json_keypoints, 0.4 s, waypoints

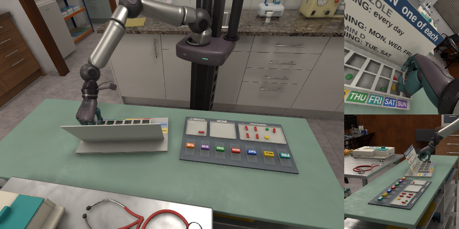R 713 -180 845, 0 0 -100, 94 33 0, 8, tips 18 30 106, 18 64 108, 6 43 74, -10 41 66, -22 39 59. Base. Camera 988 385 1414, -61 -38 -69, -50 87 -4
{"arm": {"points": [712.9, -180.7, 964.5, 700.0, -185.0, 844.5, 726.6, -175.6, 844.6], "thumb": [17.5, 30.4, 106.4], "index": [18.0, 63.8, 108.3], "middle": [6.1, 43.4, 74.2], "ring": [-10.1, 40.6, 65.7], "little": [-21.6, 39.1, 59.4]}, "base": [0.0, 0.0, 0.000]}

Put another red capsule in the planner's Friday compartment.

{"arm": {"points": [630.2, -61.6, 984.9, 616.9, -63.4, 864.8, 644.7, -59.0, 865.0], "thumb": [17.6, 30.3, 106.5], "index": [18.0, 63.8, 108.2], "middle": [6.1, 43.4, 74.4], "ring": [-10.2, 40.7, 65.2], "little": [-21.6, 38.7, 59.8]}, "base": [-0.1, 0.1, 0.000]}
